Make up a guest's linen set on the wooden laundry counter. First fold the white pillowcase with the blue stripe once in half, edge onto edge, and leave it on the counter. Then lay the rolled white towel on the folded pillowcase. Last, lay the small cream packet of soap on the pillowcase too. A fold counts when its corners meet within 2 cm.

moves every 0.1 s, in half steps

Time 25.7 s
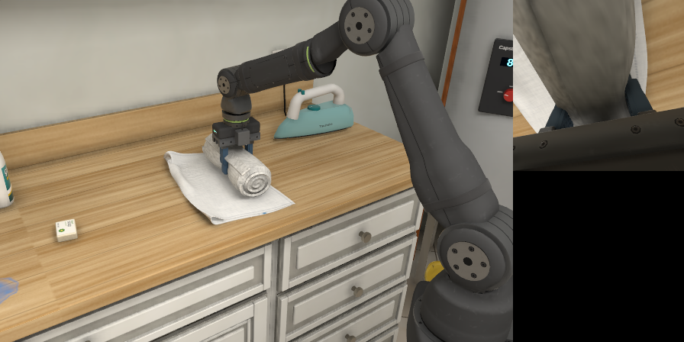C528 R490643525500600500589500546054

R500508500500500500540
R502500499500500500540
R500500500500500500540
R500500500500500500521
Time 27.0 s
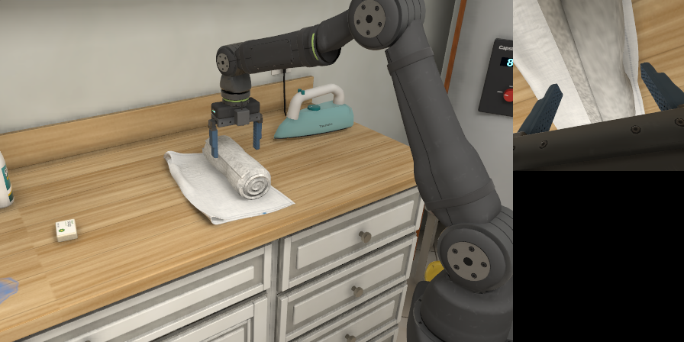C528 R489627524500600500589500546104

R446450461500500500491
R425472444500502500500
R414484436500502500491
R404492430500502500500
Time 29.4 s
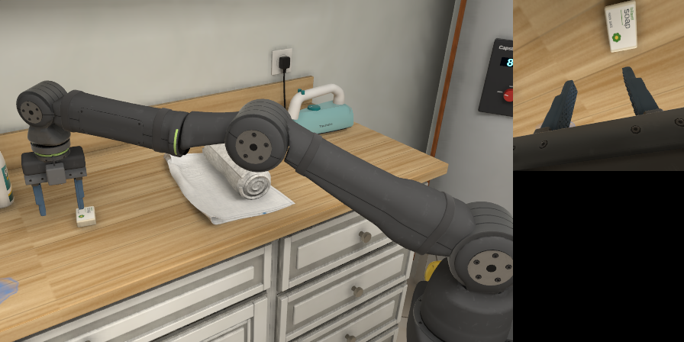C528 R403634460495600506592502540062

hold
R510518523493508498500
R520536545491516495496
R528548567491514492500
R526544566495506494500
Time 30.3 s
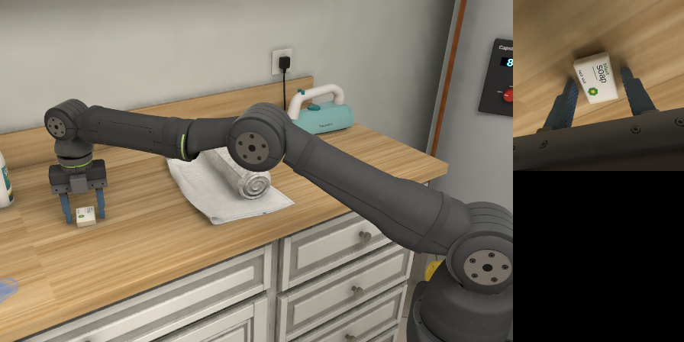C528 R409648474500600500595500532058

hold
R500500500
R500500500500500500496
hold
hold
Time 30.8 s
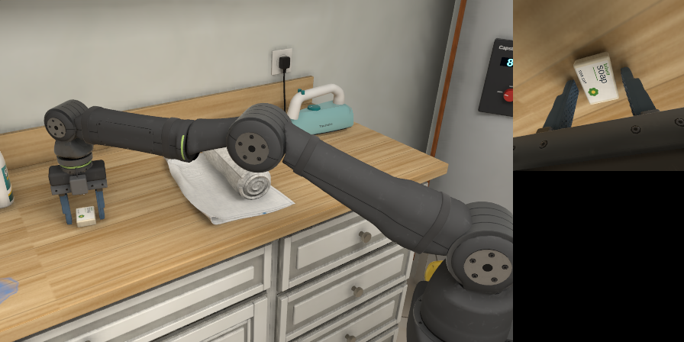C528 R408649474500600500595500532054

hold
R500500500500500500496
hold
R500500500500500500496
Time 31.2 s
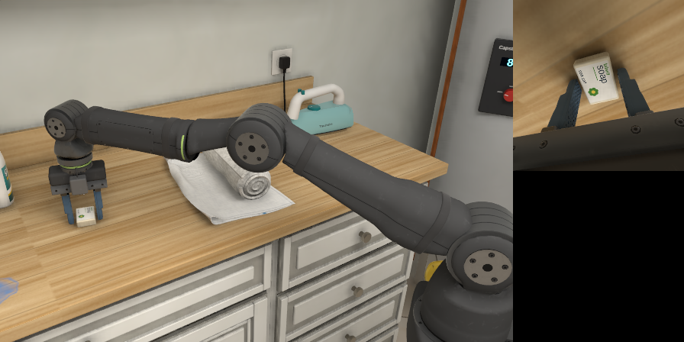C528 R408649474500600500595500532046

hold
R500500500500500500496
hold
R500500500500500500496
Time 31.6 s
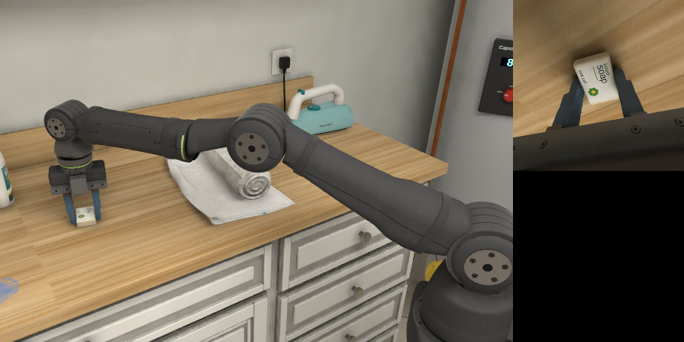C528 R408649474500600500595500532040

hold
R502500499500500500496
hold
R500496500
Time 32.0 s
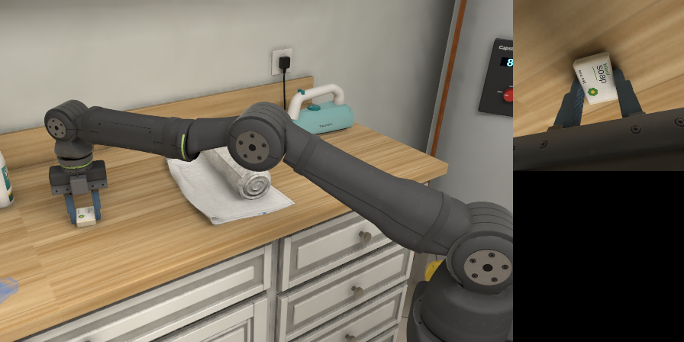C528 R409649474500600500595500532040

R502478503
R511460507
R524450514
R540454522500498500500
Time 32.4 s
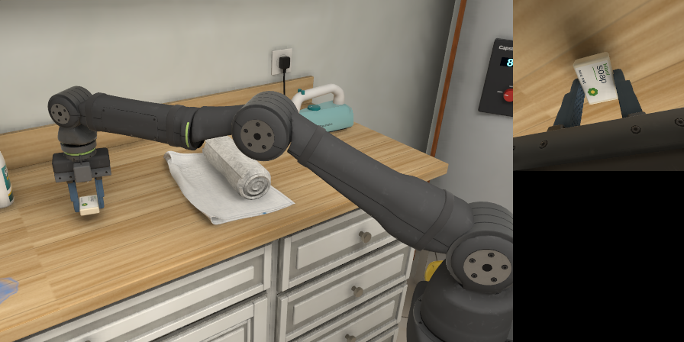C528 R412641476500600500595500533040

R556460532500496500500
R573466541500492500500
R591478551499490498500
R600488556499490498500
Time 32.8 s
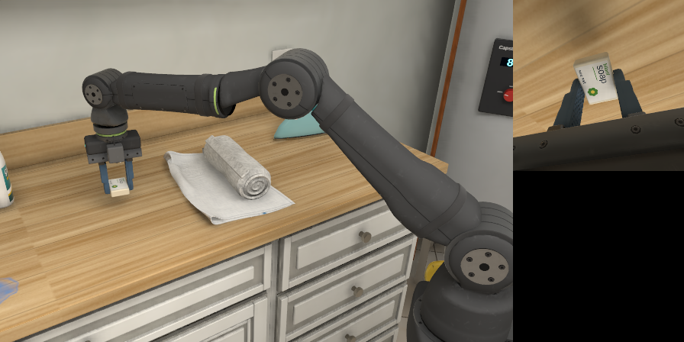C528 R428635485500600500592500538040

R601498558500490500500
R601500558502488499500
R600504556502488499500
R600506556500490500500
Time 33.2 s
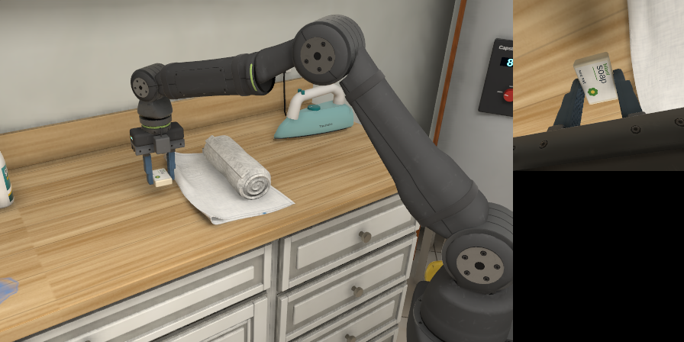C528 R450635497499600500589500546040

R592508552500492500500
R584510548
R576518542
R565528538
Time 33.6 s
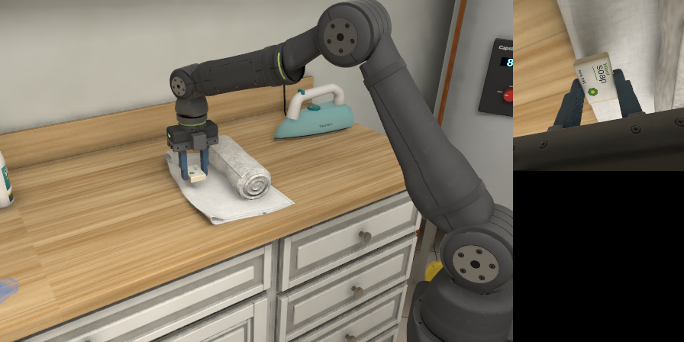C528 R467639507499600500588501548040

R541536523
R523540513
R508538504
R501532502
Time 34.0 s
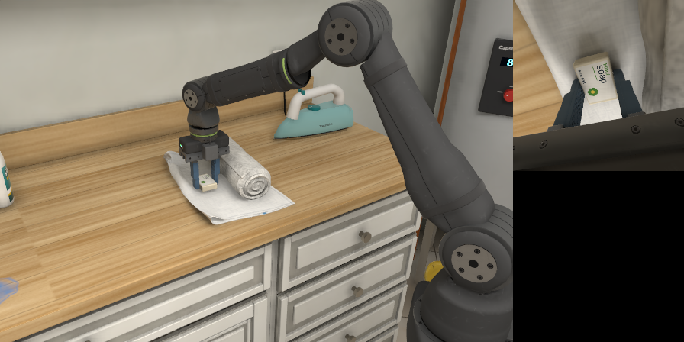C528 R472646510500600500588500548040

R498518501
hold
hold
R499500498
hold
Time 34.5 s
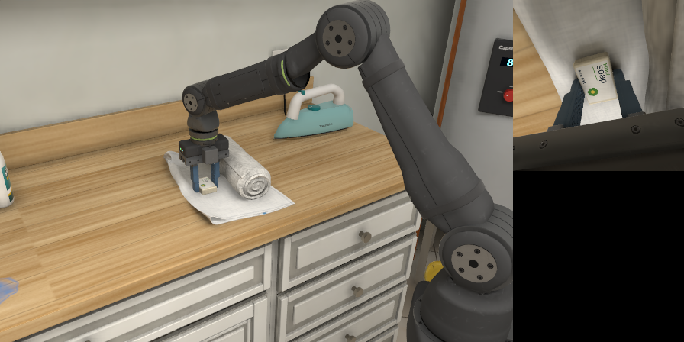C528 R471648510500600500588500548040

hold
hold
R500500500500500500517
hold
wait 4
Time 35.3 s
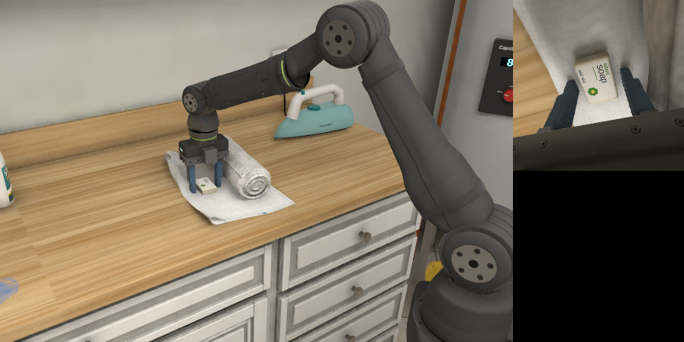C528 R471648510500600500588500548056

R500486500
R500460500
R502436499500500500503
R502426499
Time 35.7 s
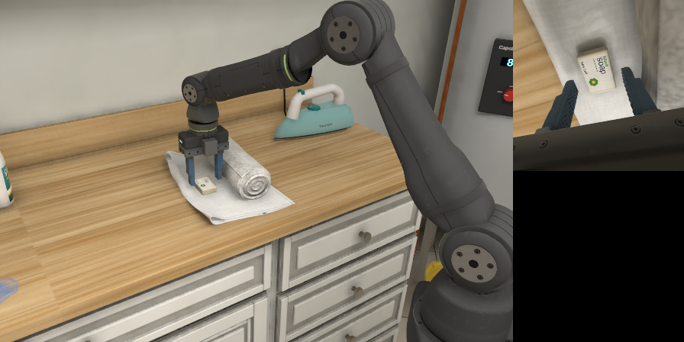C528 R471643510500600500588500548059

R506424495500500500503
R515424490
R526422482499500498504
R537422473
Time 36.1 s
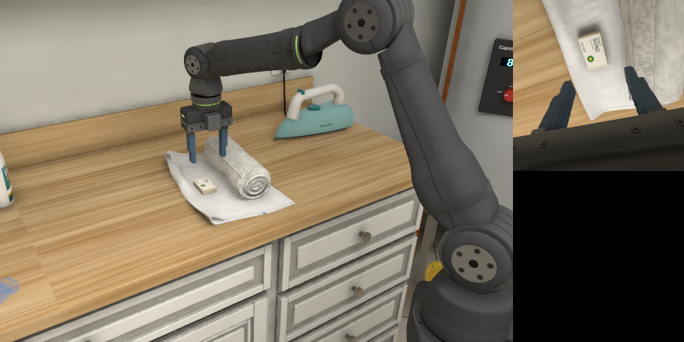C528 R475624508500600500588500548067

R544426468500500500504
R545436467
R534456476
R516482488
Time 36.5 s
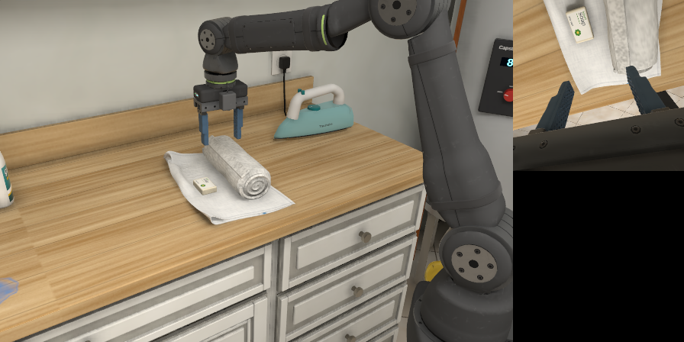C528 R483611501499600500588500548071

R505496496
hold
hold
hold
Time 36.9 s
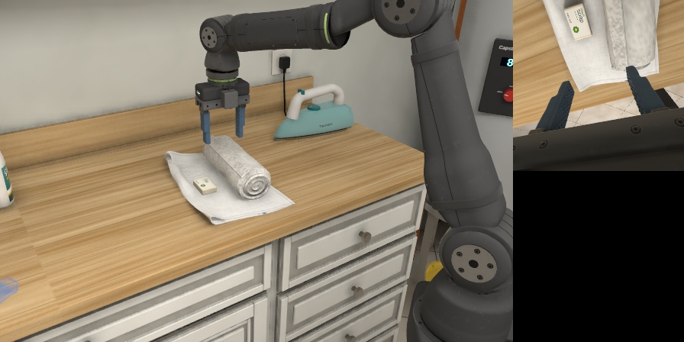C528 R484611501500600500588500548071

hold
hold
hold
hold
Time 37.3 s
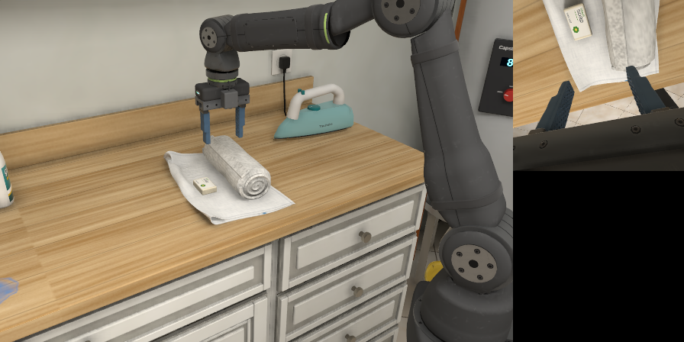C528 R484611501500600500588500548071

done
